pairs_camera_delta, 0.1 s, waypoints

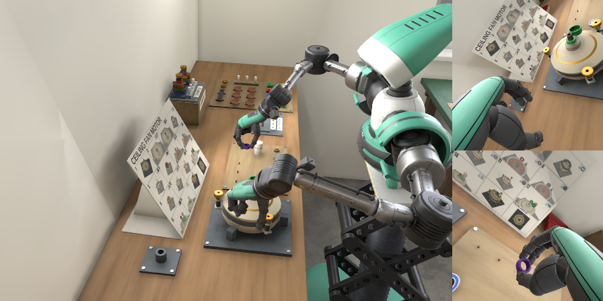R 75 -21 1616, -3 86 51, -99 -7 7, 17, tips 15 30 124, 24 63 126, 6 62 125, -10 43 56, -22 42 51. L 58 164 1092, -3 85 52, 62 42 -66, 52, tips 15 -13 124, 24 -80 125, 6 -80 125, -10 -40 66, -21 -39 60. Base. Camera 926, 3 -85 -52

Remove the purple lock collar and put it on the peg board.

R: position x=-1 y=+0 z=+49 rotation rx=+0.5 ry=+0.4 rz=+0.4 grip=-16 thumb thumb_x=+1 thumb_y=+15 thumb_z=-4 index index_x=-2 index_y=-11 index_z=-3 middle middle_x=+0 middle_y=-5 middle_z=-2 ring ring_x=+0 ring_y=+0 ring_z=+0 little little_x=+0 little_y=+0 little_z=+0 | L: position x=+0 y=-1 z=+0 rotation rx=-0.1 ry=-0.1 rz=-0.2 grip=-1 thumb thumb_x=+0 thumb_y=+0 thumb_z=+0 index index_x=+0 index_y=+1 index_z=+0 middle middle_x=+0 middle_y=+1 middle_z=+0 ring ring_x=+0 ring_y=+0 ring_z=+0 little little_x=+0 little_y=+1 little_z=+0 | base forward=+0 left=+0 turn_left=+0.0
